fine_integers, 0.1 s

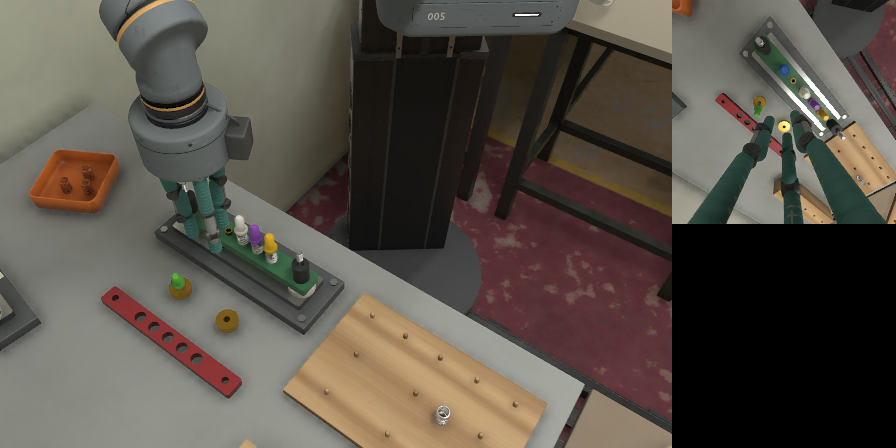R 446 -338 135, 0 0 -100, -78 62 0, 30. Base. Camera 940 -192 737, -64 2 -77, 3 100 0
44645,-33850,13522,13696,-28261,-69,3039,0,0,0

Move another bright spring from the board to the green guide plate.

47674,-29597,13532,13720,-28286,-109,3039,12,10,-2
